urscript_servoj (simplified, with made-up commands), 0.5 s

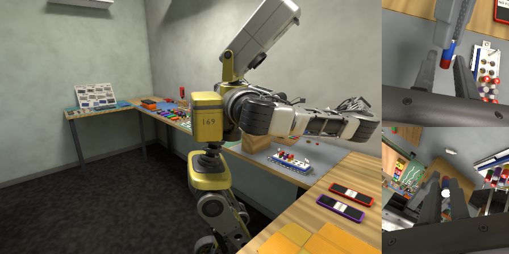R joints 81 4 -81 55 -58 80 -130, 464 106 158, -40 59 -70, -21 -80 -56, 12. L joints 91 64 -102 123 -102 36 7, 443 130 143, 41 -57 -72, -82 -57 -2, 24. Torso joints 393. Base. Camera -160 -718 498, 4 94 -33, 100 -6 -4
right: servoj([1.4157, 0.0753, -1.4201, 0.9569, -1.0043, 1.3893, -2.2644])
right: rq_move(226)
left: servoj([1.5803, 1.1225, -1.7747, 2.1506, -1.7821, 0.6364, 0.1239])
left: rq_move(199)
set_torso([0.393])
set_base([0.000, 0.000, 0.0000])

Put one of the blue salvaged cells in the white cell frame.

right: servoj([1.4834, 0.1887, -1.5069, 1.2271, -1.1157, 1.3252, -2.0614])
right: rq_move(254)
left: servoj([1.5226, 1.2620, -1.7669, 2.0278, -1.5170, 0.5993, -0.2729])
set_base([0.000, 0.000, -0.0004])
